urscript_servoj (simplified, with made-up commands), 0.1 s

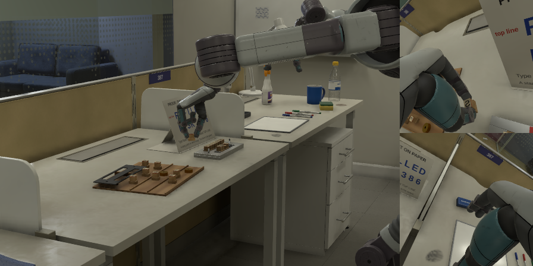R joints 77 55 -34 129 52 -97 51, 647 -248 287, 0 0 -100, 100 0 0, 119, tips 21 -14 152, 30 130 154, 6 130 155. L joints 108 45 -95 107 46 -101 110, 733 253 92, -8 9 -99, -64 -77 -2, 3, tips 22 -40 153, 25 -73 155, 9 -55 79. Torso joints 419. Base. Camera -602 2032 555, 58 -79 -20, -81 -59 0
right: servoj([1.3502, 0.9645, -0.6002, 2.2532, 0.9034, -1.7010, 0.8866])
right: rq_move(0)
right: set_thumb([0.021, -0.014, 0.152])
right: set_index([0.030, 0.130, 0.154])
right: set_middle([0.006, 0.130, 0.155])
left: servoj([1.8788, 0.7918, -1.6586, 1.8640, 0.8018, -1.7579, 1.9284])
left: rq_move(248)
left: set_thumb([0.022, -0.040, 0.153])
left: set_index([0.025, -0.073, 0.155])
left: set_middle([0.009, -0.055, 0.079])
set_torso([0.419])
set_base([0.000, 0.000, 0.0000])

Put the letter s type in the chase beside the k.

left: servoj([1.8954, 0.7457, -1.6758, 1.9372, 0.7958, -1.6815, 1.7567])
left: rq_move(255)
left: set_thumb([0.024, -0.053, 0.149])
left: set_index([0.026, -0.060, 0.151])
set_base([0.000, 0.000, -0.0002])
